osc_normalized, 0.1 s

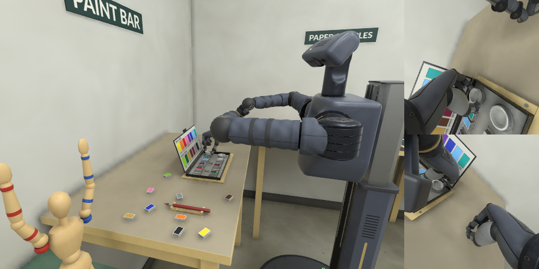R 495 -313 66, 5 2 -100, 97 25 5, 0, tips 14 38 123, 19 49 125, 6 44 68, -10 41 61, -21 40 55. L 553 -137 33, 17 26 -95, -91 42 -5, 20, tips 15 -21 125, 15 -69 126, 6 -44 67, -10 -42 60, -21 -40 54. Camera 226 866 433, 33 -90 -28, -94 -34 -1

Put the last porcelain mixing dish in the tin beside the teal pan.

[0.000, 0.000, 0.000, 0.000, 0.000, 0.000, 1.00, 0.000, 0.000, 0.000, 0.000, 0.000, 0.000, 0.000, 0.000, 0.000, 0.000, 0.000, 0.000, 0.000, 0.000, 0.000, 0.001, 0.000, -0.027, 0.000, 0.000, 0.000, 0.88, 0.000, 0.000, 0.000, 0.000, 0.000, 0.000, 0.000, 0.000, 0.000, 0.000, 0.000, 0.000, 0.000, 0.000, 0.000]
